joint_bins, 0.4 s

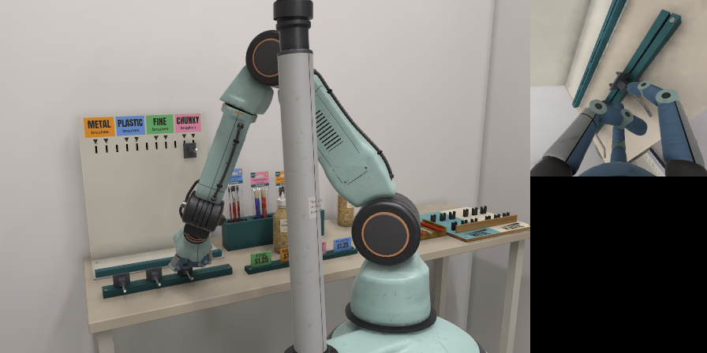R joints -44 25 129 -110 37 -31, 433 254 972, 71 -4 -71, -70 5 -71, 34, tips 0 28 102, 20 11 146, -20 12 146. Torso joints 302. Base. Camera -608 554 1410, 87 -44 -20, -46 -89 -1

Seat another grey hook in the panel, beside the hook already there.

131 133 124 122 127 131 61 128 128 128 128 128 128 128 128 128 128 128 128 128
